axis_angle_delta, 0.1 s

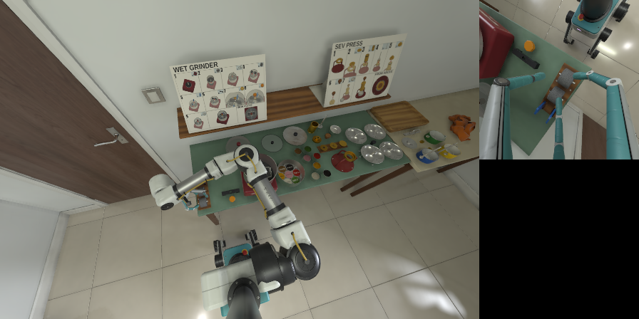R 421 137 118, 0 -35 -94, 2 94 -35, 67, tips 0 -40 200, 35 20 199, -34 20 199. Base. Camera 119 -17 1014, 48 -12 -87, -25 -97 0

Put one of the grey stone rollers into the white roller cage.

position: -0.1 0.6 -1.8; rotation: 0.70 -0.05 0.71 0.7; gripper: 6.7; thumb: 0.0 0.0 0.0; index: 0.0 0.0 0.0; middle: 0.0 0.0 0.0
base: 0.0 0.0 0.0
